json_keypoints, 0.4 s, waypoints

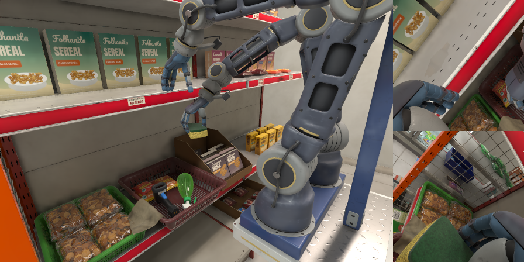R 555 115 1053, 0 0 -100, 46 89 0, 46, tips 13 8 105, 18 66 106, 3 66 105, -11 67 103. L 525 200 1211, 0 0 -100, -100 0 0, 81, tips 13 10 103, 18 -89 104, 3 -89 105, -11 -90 102. Camera 26 607 1281, 69 -65 -31, -69 -72 -4
{"right": {"points": [554.4, 114.8, 1172.7, 539.4, 85.8, 1052.6, 569.7, 144.2, 1052.8], "thumb": [13.1, 8.1, 104.7], "index": [17.7, 66.5, 105.9], "middle": [3.3, 66.4, 105.4], "ring": [-10.7, 67.0, 102.5]}, "left": {"points": [525.7, 200.2, 1331.1, 475.1, 200.2, 1211.2, 575.7, 200.2, 1211.0], "thumb": [12.6, 10.3, 103.3], "index": [17.8, -89.0, 104.3], "middle": [3.4, -89.5, 105.3], "ring": [-10.6, -90.1, 102.1]}}

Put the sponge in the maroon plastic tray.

{"right": {"points": [553.5, 115.1, 1159.9, 542.1, 92.8, 1039.8, 565.5, 137.8, 1039.9], "thumb": [12.5, 14.6, 104.5], "index": [17.7, 62.4, 105.5], "middle": [3.3, 64.8, 105.2], "ring": [-10.6, 64.8, 102.3]}, "left": {"points": [525.5, 200.7, 1318.7, 475.1, 200.7, 1198.8, 575.7, 200.7, 1198.7]}}
